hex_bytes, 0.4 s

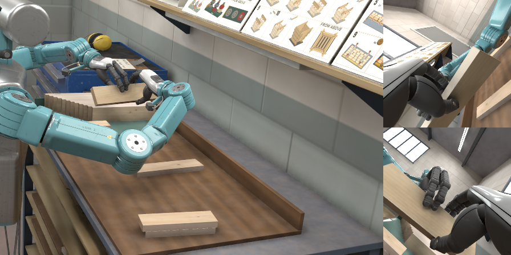R -134 483 1830, -49 61 61, -38 -79 48, 51, tips 14 12 124, 20 78 125, 4 78 125. L -181 476 1811, 61 75 -25, -49 61 63, 12, tips 15 -32 124, 21 -59 125, 4 -60 125. Base. Camera 696, 3 31 95, 100 -10 0

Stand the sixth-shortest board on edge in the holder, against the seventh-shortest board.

7F68067F28008008007087DA5DC89580696B8597FA8DE837800800800800800800FFF8067F27F880081D7F77FF8107F4800800800
